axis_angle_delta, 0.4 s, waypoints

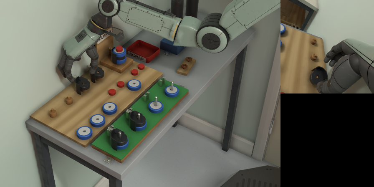R 765 62 92, 5 -5 -100, 74 67 0, 58, tips 19 18 149, 30 95 150, 8 95 150, -13 48 80. Base. Camera 195 1219 1071, 23 -73 -64, -96 -29 0

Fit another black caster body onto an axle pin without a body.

position: -0.1 0.0 -4.2; rotation: -0.30 -0.95 -0.11 0.2; gripper: 5.9; thumb: 0.0 0.0 0.0; middle: 0.0 0.0 0.0; ring: 0.0 0.0 0.0
base: 0.0 0.0 0.0
